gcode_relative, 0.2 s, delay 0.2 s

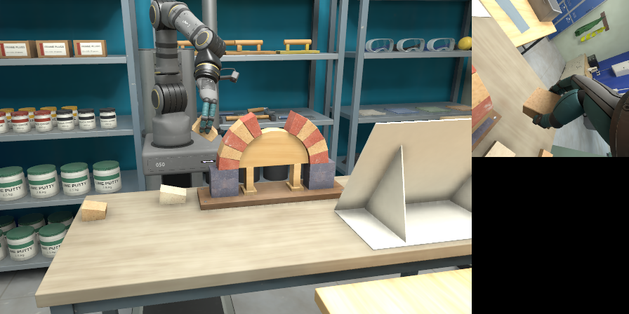R 453 80 228, -1 -21 -98, 100 -5 0, 44, tips 15 10 105, 18 67 105, 4 67 105. Base. Camera 1329 -2 423, -94 17 -30, 18 98 -1

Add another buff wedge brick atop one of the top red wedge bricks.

G91 G1 X-14.0 Y39.8 Z20.6 A-8.2 B0.4 C0.4 S29.4
